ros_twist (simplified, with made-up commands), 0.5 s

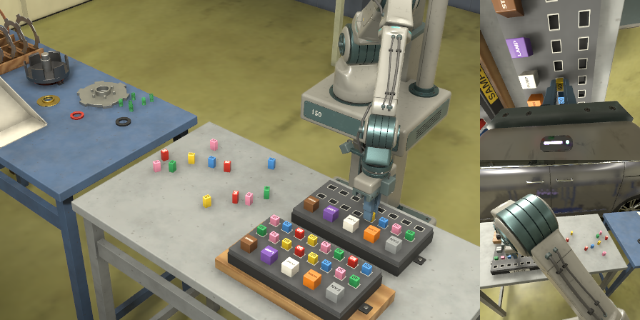R 524 315 61, 1 1 -100, -100 4 0, 12. Camera 1736 888 1107, -65 -51 -57, -62 78 0

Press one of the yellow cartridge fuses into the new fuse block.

twist: {linear: {x: 0.000, y: -0.001, z: 0.015}, angular: {x: 0.00, y: 0.00, z: 0.00}}
gripper: {position: 0.000}
